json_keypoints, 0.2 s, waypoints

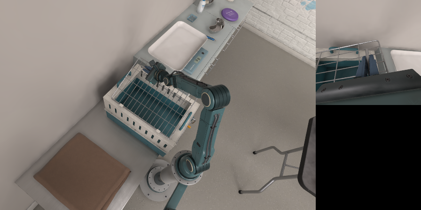R 497 -275 438, 79 -27 -55, 2 -89 46, 8. Camera 193 289 1219, 13 -47 -87, -81 -56 17
{"arm": {"points": [401.6, -242.8, 503.4, 496.5, -263.1, 431.5, 496.9, -287.9, 444.4]}}

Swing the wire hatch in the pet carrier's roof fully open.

{"arm": {"points": [400.3, -198.0, 541.3, 495.5, -231.1, 475.3, 495.9, -247.6, 487.5]}}
